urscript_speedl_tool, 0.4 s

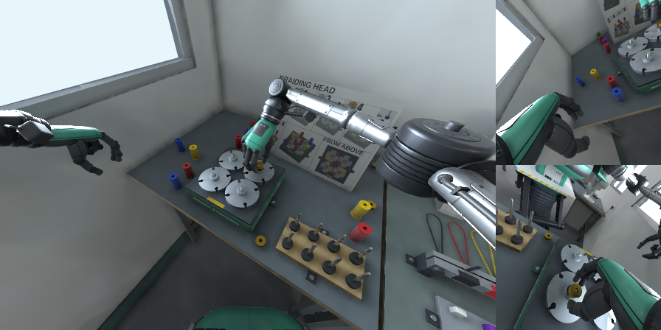R 35 376 379, 0 100 -1, -69 0 -72, 34, tips 15 22 125, 24 71 126, 6 72 125, -10 40 66, -22 39 59. L -381 312 318, 0 100 0, -27 0 -96, 38, tips 15 -20 124, 24 -73 125, 6 -73 126, -10 -40 66, -21 -39 60. Base. Head 1 36. Camera 468, 0 71 71, 100 0 0

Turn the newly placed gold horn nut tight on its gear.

speedl(in_tool([0.000, 0.000, 0.000, 0.00, 0.00, 0.00]), a=5) # right
rq_move(234) # right
set_thumb([0.001, 0.023, -0.002]) # right
set_index([-0.001, -0.021, -0.001]) # right
set_middle([0.000, -0.020, 0.000]) # right
set_ring([0.000, 0.000, 0.000]) # right
set_little([0.000, 0.000, 0.000]) # right
speedl(in_tool([0.000, 0.000, 0.000, 0.00, 0.00, 0.00]), a=5) # left
rq_move(153) # left
set_thumb([0.000, 0.000, 0.000]) # left
set_index([0.000, 0.000, 0.000]) # left
set_middle([0.000, 0.000, 0.000]) # left
set_ring([0.000, 0.000, 0.000]) # left
set_little([0.000, 0.000, 0.000]) # left
set_base([0.000, 0.000, 0.000])
set_head([0.00, 0.00])
